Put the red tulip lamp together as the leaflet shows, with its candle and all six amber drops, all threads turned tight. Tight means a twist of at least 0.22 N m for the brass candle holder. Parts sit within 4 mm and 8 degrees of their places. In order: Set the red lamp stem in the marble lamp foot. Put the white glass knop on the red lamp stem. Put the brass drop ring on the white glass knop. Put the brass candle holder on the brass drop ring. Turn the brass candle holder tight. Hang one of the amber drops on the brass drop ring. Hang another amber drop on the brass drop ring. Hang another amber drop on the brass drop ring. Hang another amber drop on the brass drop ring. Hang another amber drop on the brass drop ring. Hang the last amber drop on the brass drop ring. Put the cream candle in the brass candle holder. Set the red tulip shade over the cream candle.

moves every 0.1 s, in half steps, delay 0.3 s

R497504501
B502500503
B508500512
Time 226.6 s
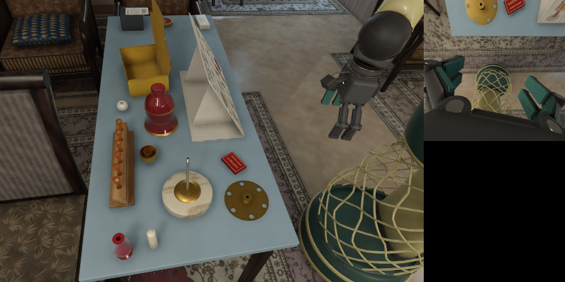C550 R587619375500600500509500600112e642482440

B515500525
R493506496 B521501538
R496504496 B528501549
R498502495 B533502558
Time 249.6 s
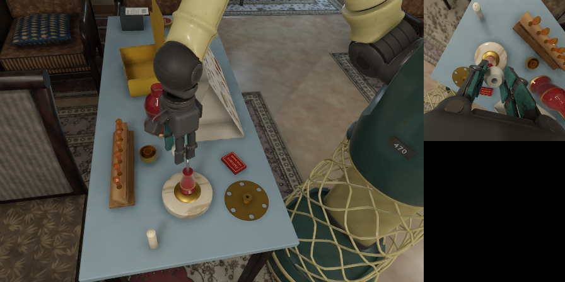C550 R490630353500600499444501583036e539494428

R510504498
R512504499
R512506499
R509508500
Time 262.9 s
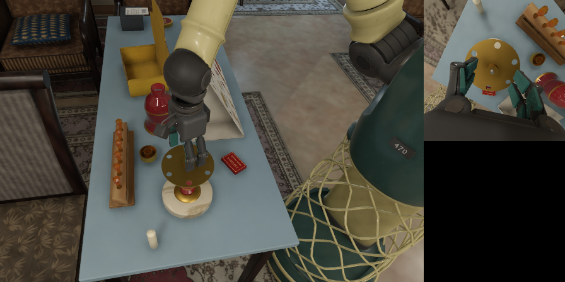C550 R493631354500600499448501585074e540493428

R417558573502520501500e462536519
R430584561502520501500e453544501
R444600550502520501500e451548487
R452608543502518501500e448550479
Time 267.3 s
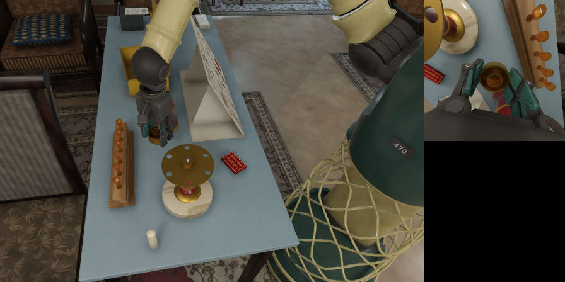C550 R471650383500600500409500541053e524514455

R528462489501426498500e511514546
R528462485501426498500e508514538
R526464479501426498500e505514531
R525464477500426500500e502512523
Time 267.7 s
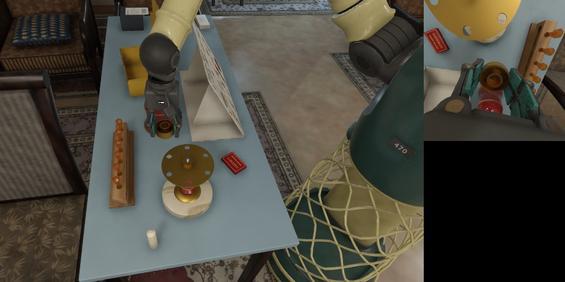C550 R478641381500600500401500487053e527516466

R526470470500426500500e497512514
R528474465500428500500e494510504
R531478460501428498500e491510496
R531482455501426498500
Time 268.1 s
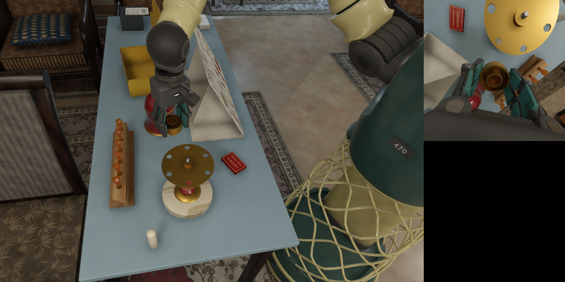C550 R483633378500600501423500436053e528520473

R534484454498428499500
R536486455498434499500
R537492460500442500500
R534496463500452500500e488504483
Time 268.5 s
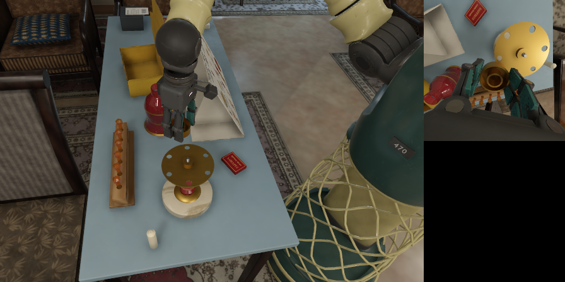C550 R489628369500600501468501405053e526522471

R525506472500464500500
R515512483499474497500
R509512491
R504504497500496500500
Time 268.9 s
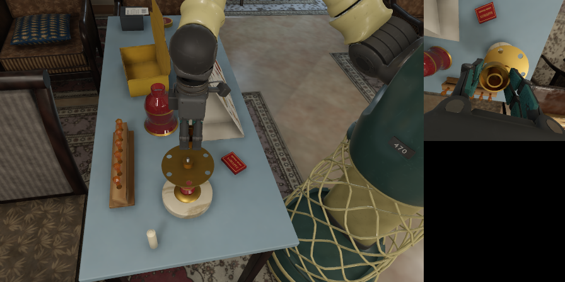C550 R497625360499600501511501401053e523522467

hold
R501500498
hold
R497502496
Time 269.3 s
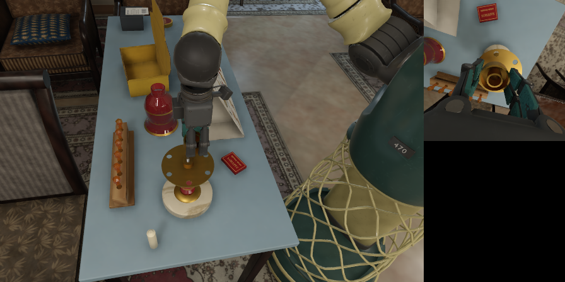C550 R498627358500600501523501403053e521523465

R496502494498500499500
R495504491
R494504490
R494504490
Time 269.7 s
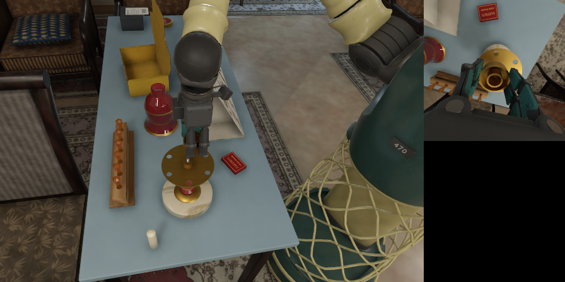C550 R498627358500600501523501403053e521523465

R496504489498500499500
R496504489
R495504491
R495504491497500501500
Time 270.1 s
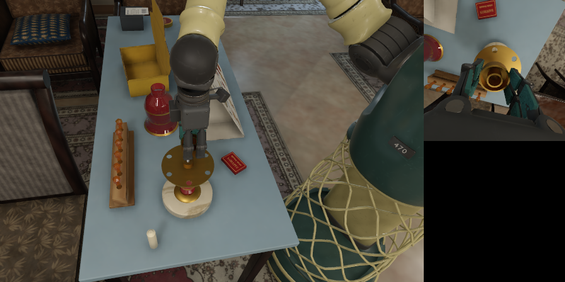C550 R497628356500600500523500403053e520523463

R495504491
R496506494
R498510495
R499512497
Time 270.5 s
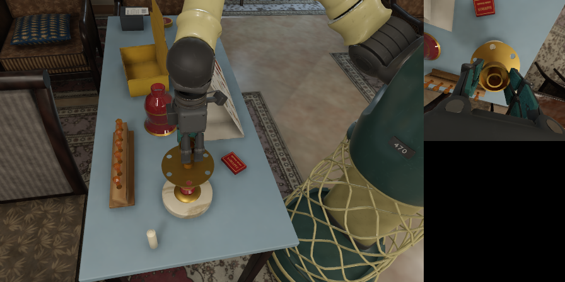C550 R496628354500600499523499403053e519524462

R500512500
R500512500
R501512498
R501508498
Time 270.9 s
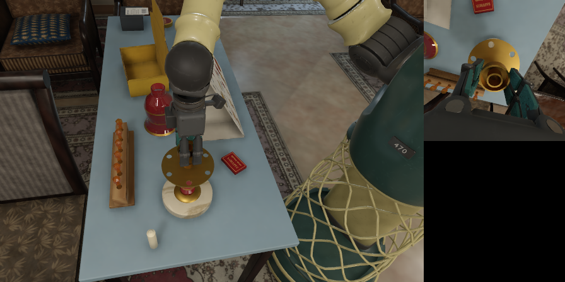C550 R495630353500600498523498403053e519524460

hold
hold
R503504499500514500500
R503504499499536497500
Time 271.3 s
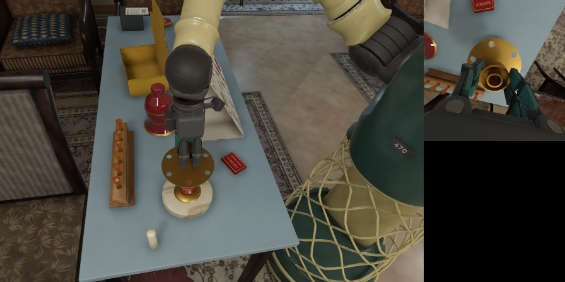C550 R495632353500600498523498403053e518524460

R503504499499554497500
R503504499501564498500
R503504499501568498500
R503504499501570498500
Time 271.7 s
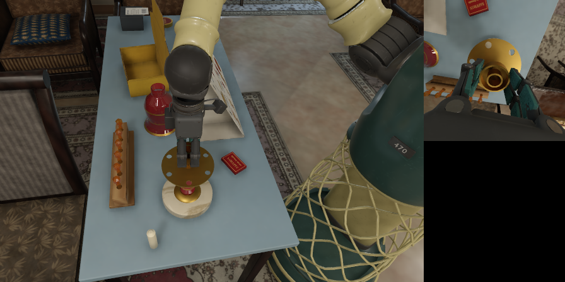C550 R495632353500600498506498400053e519523459

R503504499501570498500
R503504499501570498500
R503504499501570498500
R503504499501572498500
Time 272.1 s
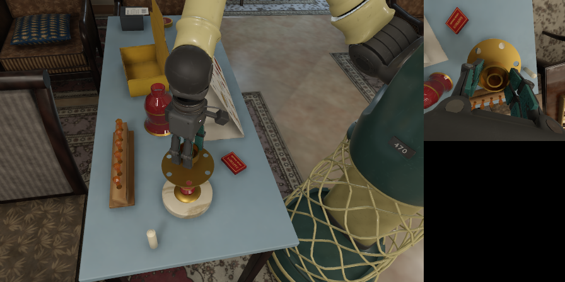C550 R495632353500600498457498410053e523516454

R503504499501570498500
R501504498499570497500
R501504498499570497500
R501504498501570498500
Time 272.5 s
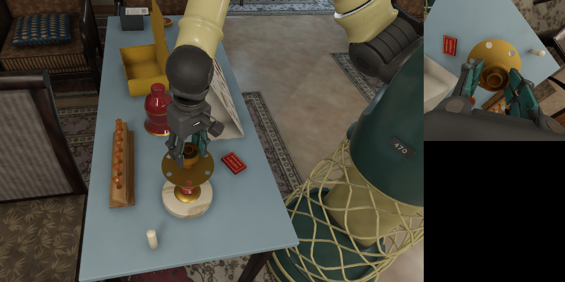C550 R495632353499600498418498443053e528508447

R501504498501570498500
R503504499501570498500
R503504499501568498500
R503504499501568498500
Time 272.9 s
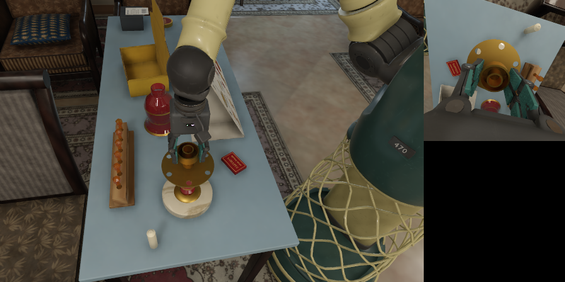C550 R495632353499600497400498492053e534499438

R503504499499568497500
R501504498499570497500
R501504498499570497500
R501504498499568497500
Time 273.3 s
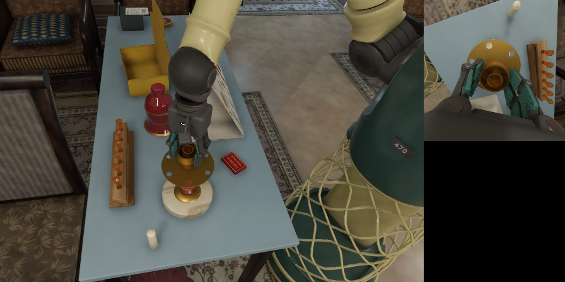C550 R495632353498600498409499542053e541492426

R503504499499568497500
R502504501499570497500
R502504501501570498500
R503504499501568498500
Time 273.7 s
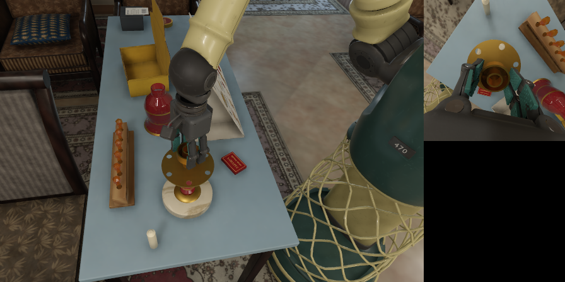C550 R495632353497600499442499582053e549486414

R503504499501568498500
R503504499501568498500
R504504502501570498500
R504504500501570498500
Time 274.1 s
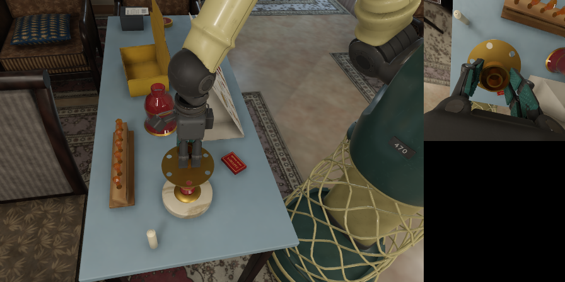C550 R495632353498600501491499600053e555484401

R504504500501570498500
R504506500501568498500
R504506500501568498500
R504506500501568498500
